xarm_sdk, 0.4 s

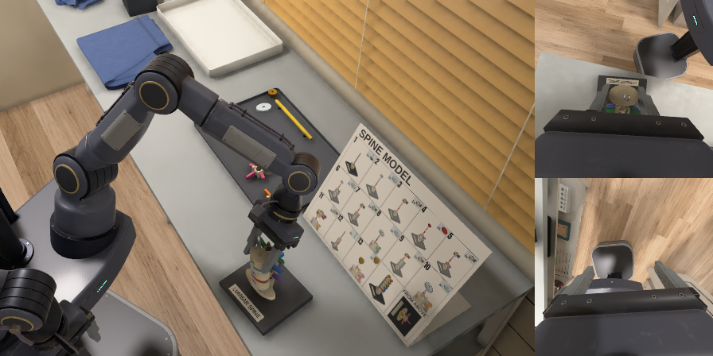R 370 -151 1042, 0 0 -100, 0 -100 0, 110. L 495 243 949, -17 -48 -86, -94 33 0, 49. Base. Camera 866 -298 1981, -35 55 -76, 85 53 -1
right.set_servo_cartesian([369.7, -151.4, 1042.4, 179.9, 0.1, 0.0])
right.set_gripper_position(850)
left.set_servo_cartesian([495.0, 243.1, 949.2, 179.9, -30.2, -109.1])
left.set_gripper_position(376)
base.move(0.0, 0.0, 0.0)

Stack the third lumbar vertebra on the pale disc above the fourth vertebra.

right.set_servo_cartesian([369.4, -151.6, 1042.5, 179.9, 0.0, 0.0])
left.set_servo_cartesian([494.7, 243.5, 938.7, 180.2, -29.8, -109.3])
left.set_gripper_position(500)
